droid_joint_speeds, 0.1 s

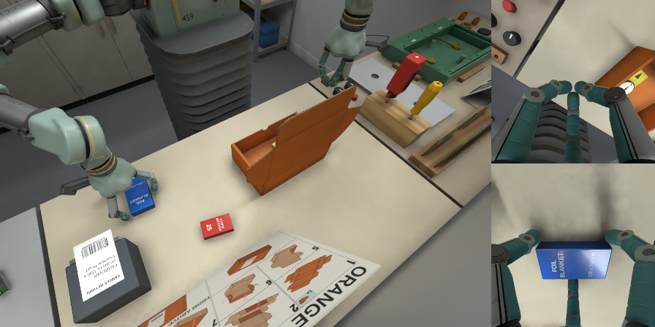R joints 93 70 -109 109 -121 89 49, 420 -404 20, 0 0 -100, -82 58 0, 96, tips 0 -56 147, 48 28 147, -48 28 147. L joints 107 45 -102 110 -112 103 12, 463 220 155, 0 0 -100, 94 -33 0, 6, tips 0 11 147, 9 -5 147, -9 -5 147. Torso joints 361. Base. Camera 800 -301 578, -46 30 -84, 55 84 1

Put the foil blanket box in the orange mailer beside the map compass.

[0.00, 0.00, 0.00, 0.00, 0.00, 0.00, 0.00, 0.32, 0.000, 0.000, 0.000, 0.000, 0.000, 0.000, 0.000, 0.000, 0.000, 0.00, 0.00, 0.00, 0.00, 0.00, 0.00, 0.00, 0.96, 0.000, 0.000, 0.000, 0.000, 0.000, 0.000, 0.000, 0.000, 0.000, 0.000, 0.000, 0.000, 0.00]
